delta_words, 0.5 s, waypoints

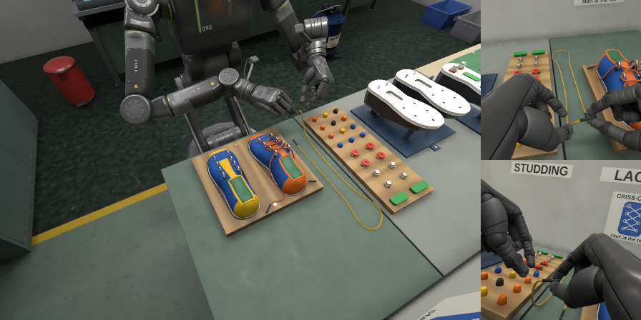R 144 507 575, 76 62 -16, 38 -63 -67, 0, tips 15 38 124, 17 53 125, 7 44 66, -10 41 58, -21 41 53. L 190 495 605, -41 82 -40, -59 9 80, 4, tips 15 -33 124, 16 -60 126, 6 -44 74, -10 -40 66, -21 -39 60. Base. Camera 604, -3 80 61, 100 4 0

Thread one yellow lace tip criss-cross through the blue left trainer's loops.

R right 3 down 1 away 1 tipaway 0t501505499i501495499m500500500r500500501l500500500 L right 3 away 1 tipaway 0 open 1t500500500i500500500m500500500r500500500l500500500 B500477500
